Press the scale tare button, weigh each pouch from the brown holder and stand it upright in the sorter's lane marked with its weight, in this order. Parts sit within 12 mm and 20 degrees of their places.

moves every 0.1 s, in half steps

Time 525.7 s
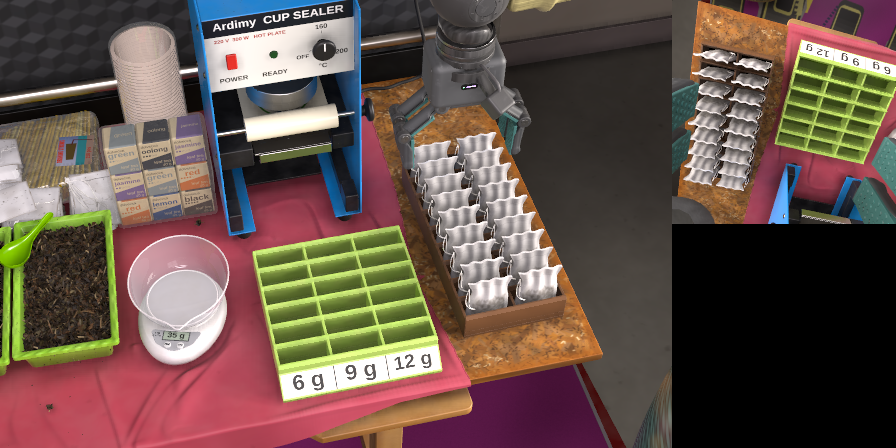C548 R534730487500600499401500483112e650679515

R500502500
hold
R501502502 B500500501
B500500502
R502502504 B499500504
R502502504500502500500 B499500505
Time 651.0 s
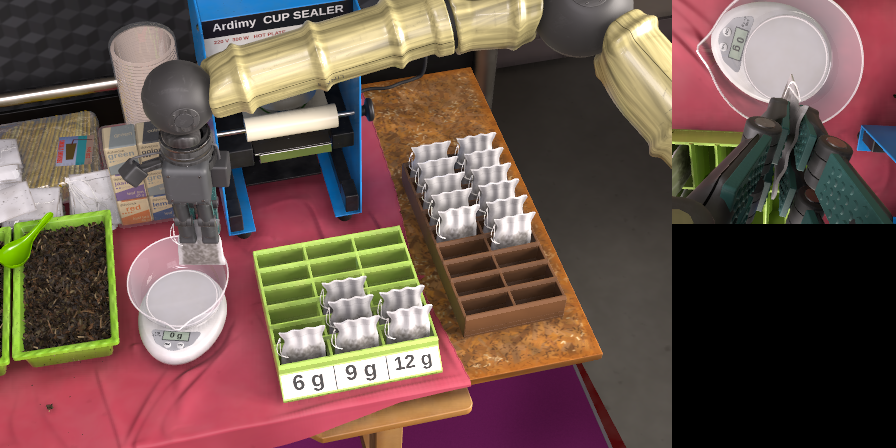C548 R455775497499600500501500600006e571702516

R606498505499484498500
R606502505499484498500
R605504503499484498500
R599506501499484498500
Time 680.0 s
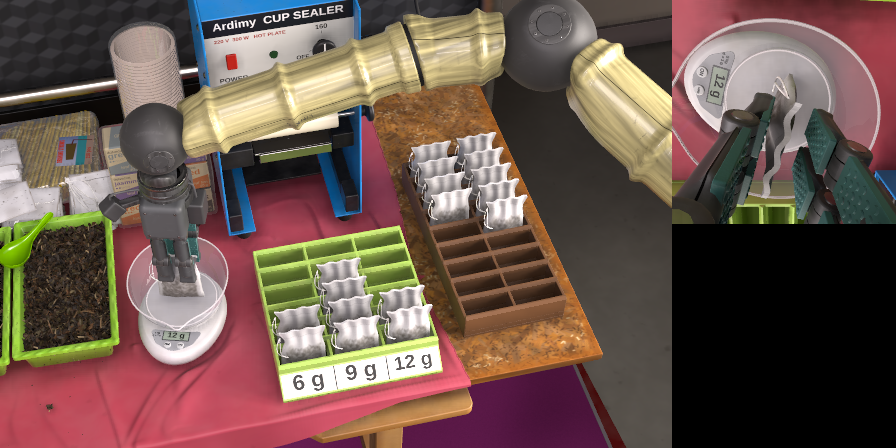C548 R444792497500600500507500600026e558712510

R496504500
hold
R496504500500500500480
R497504499
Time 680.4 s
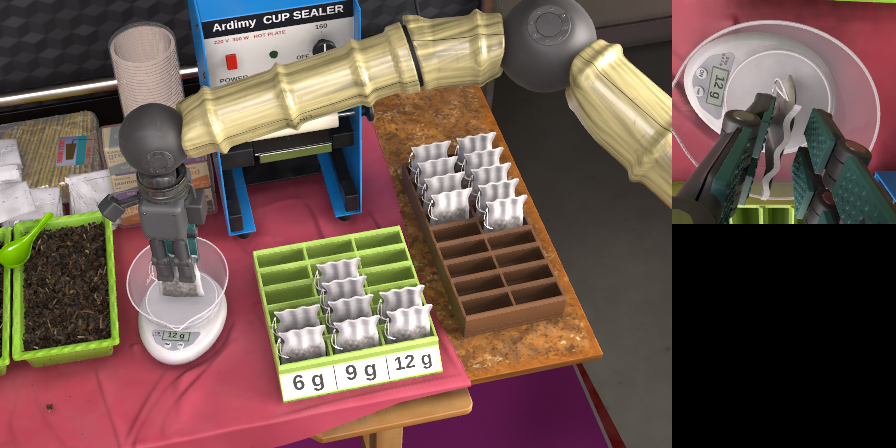C548 R443792497500600500508500600018e557712510

hold
hold
hold
hold
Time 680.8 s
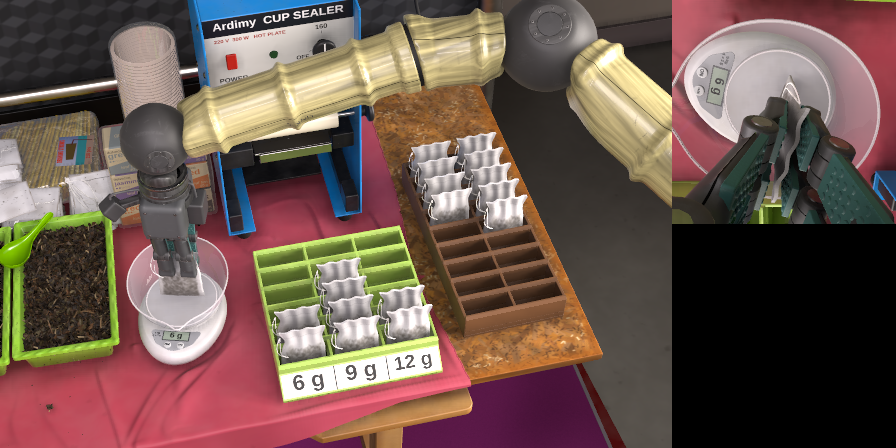C548 R443792497499600500508500600009e557712510

R496492500
R496470500499500498497
R504446500
R519430497500498500500
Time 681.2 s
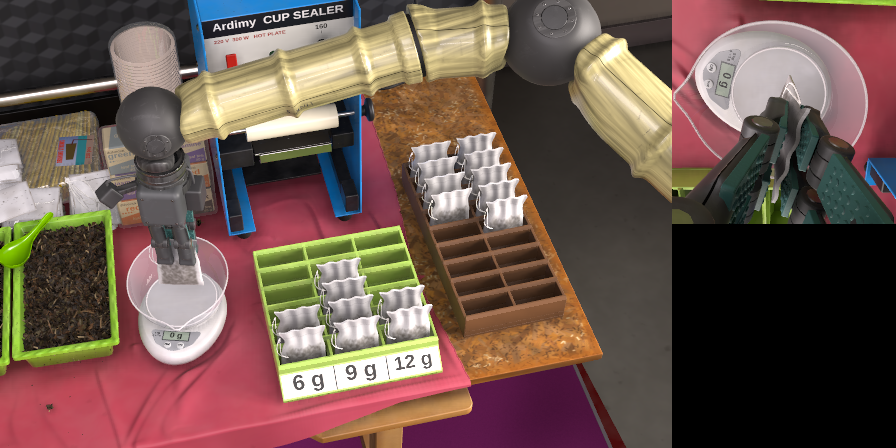C548 R444784497500600500507500600008e558709509

R544434498500494500500
R572452500500492500500
R594474499500490500500
R609490499500488500500
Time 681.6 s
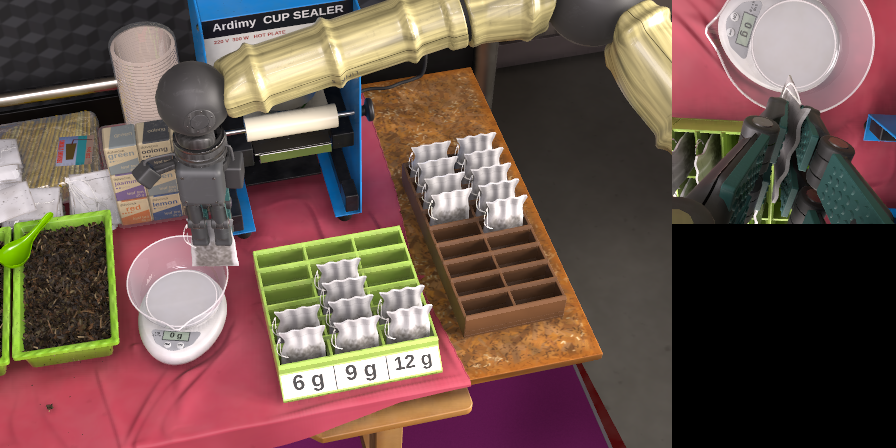C548 R460775496499600500501500600008e573700517

R616498499499486498500
R617502501499486498500
R616506499499488498500
R612506495499488498500
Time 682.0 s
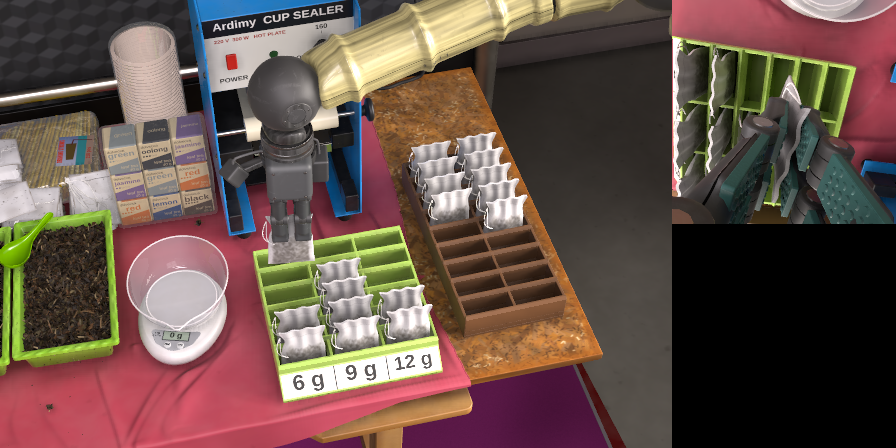C548 R486774496498600500491500600008e594696528

R603508490500488496500
R599510488500488496500e616510542
R599506492500488496500e617516541
R596506499499488498500
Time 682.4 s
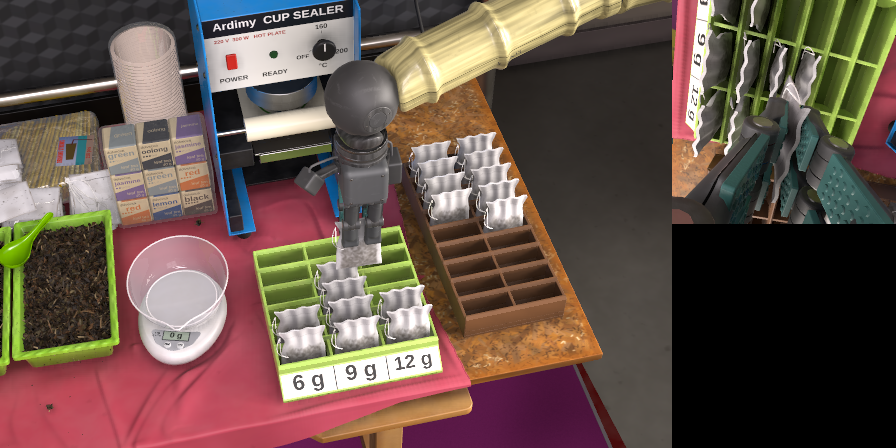C548 R508774494499600500482500598008e613697535

R573506499499492498500
R546506497498494496500
R523504497
R509504500
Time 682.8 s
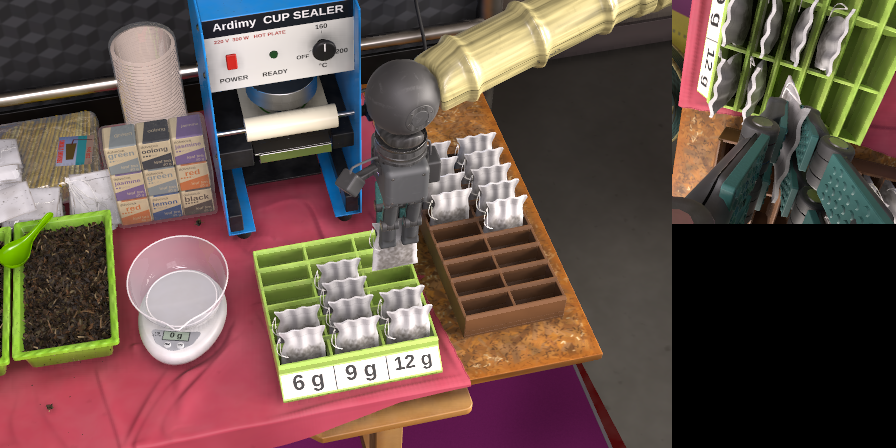C548 R518775494500600499479500598008e624699538

hold
hold
hold
hold
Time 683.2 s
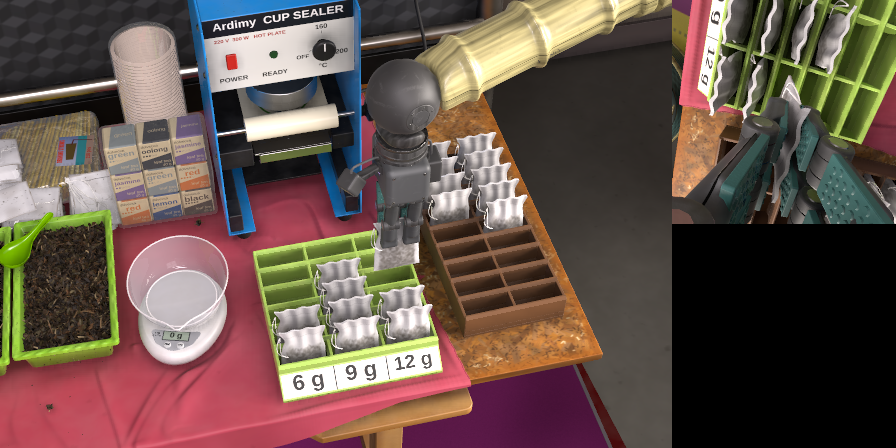C548 R518775494500600499479501598008e624699538

R501520502
R504538504
R503556505
R499566503
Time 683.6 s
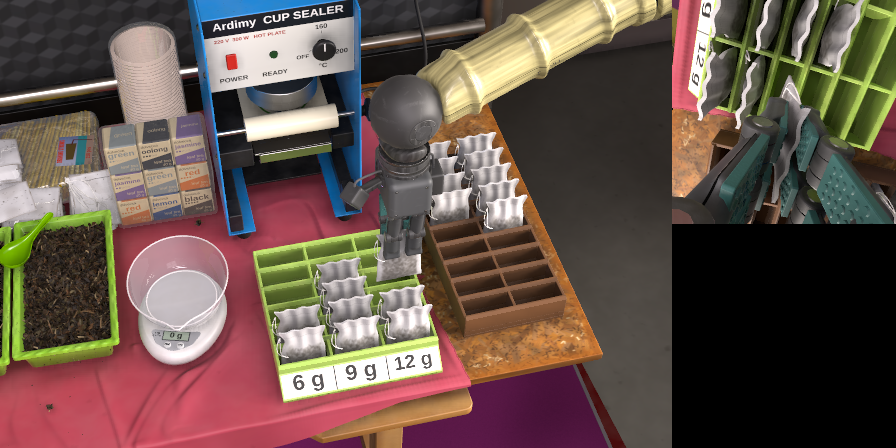C548 R519783495500600499479501598008e624701539

R496564500
R497558499
R497554499
R500552500
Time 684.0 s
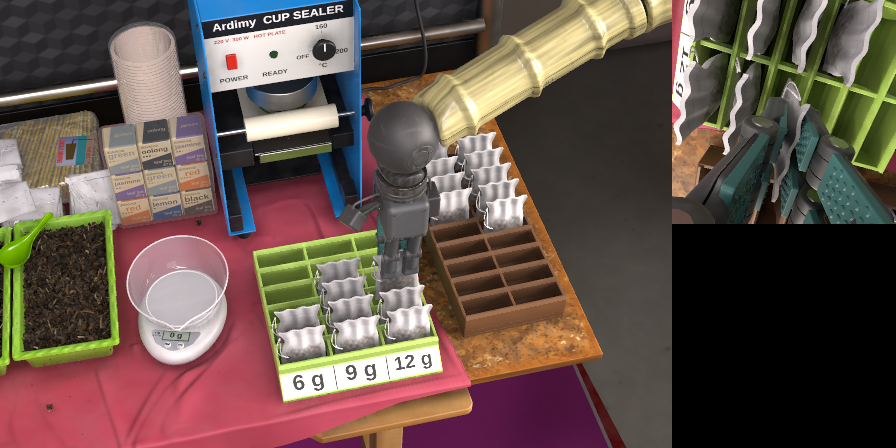C548 R518791494499600500479500598008e622704540

R502562504
R495506503 B500500500
hold
hold
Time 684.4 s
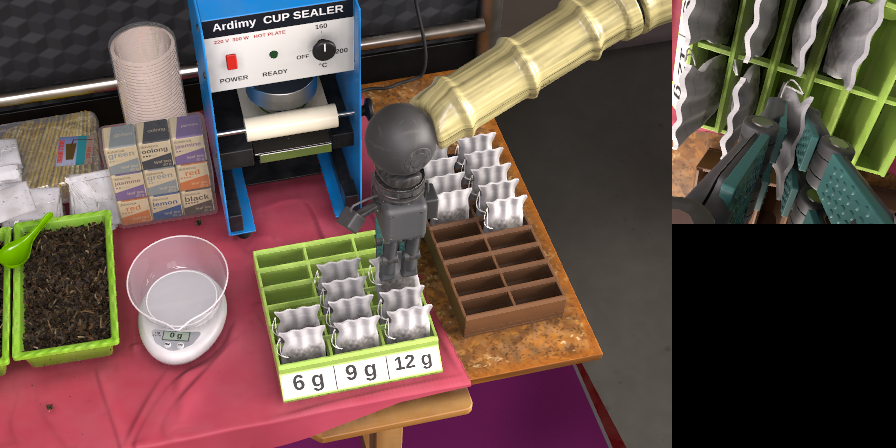C548 R518792494500600499479501598008e621705539

hold
hold
R500494500501500502500
R500484500502500504500
